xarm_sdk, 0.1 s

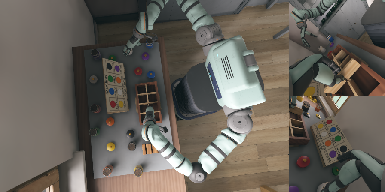R 496 -303 167, 0 0 -100, 94 34 0, 81, tips 13 -10 103, 18 89 104, 3 90 105. L 499 58 101, 0 -4 -100, 18 98 -4, 1, tips 13 -31 104, 18 -45 105, 3 -45 105. Base. Camera 541 98 1105, -4 -14 -99, -96 27 0
right.set_servo_cartesian([495.7, -302.5, 167.4, 179.9, 0.2, 109.8])
right.set_gripper_position(850)
right.move_thumb(12.6, -10.3, 103.3)
right.move_index(17.8, 89.0, 104.3)
right.move_middle(3.4, 89.6, 105.3)
left.set_servo_cartesian([499.0, 58.2, 100.8, -177.8, 0.5, 169.9])
left.set_gripper_position(14)
left.move_thumb(13.1, -31.2, 104.2)
left.move_index(18.2, -45.1, 105.3)
left.move_middle(3.2, -45.2, 105.5)
base.move(0.0, 0.0, 0.0)

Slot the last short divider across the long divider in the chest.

right.set_servo_cartesian([495.7, -302.7, 167.4, 179.9, 0.3, 109.8])
left.set_servo_cartesian([499.1, 57.8, 98.3, -177.8, 0.5, 169.9])
left.set_gripper_position(0)
left.move_thumb(13.8, -41.3, 100.9)
left.move_index(17.3, -37.5, 102.4)
left.move_middle(3.6, -40.7, 103.5)
base.move(0.2, 0.1, 0.0)
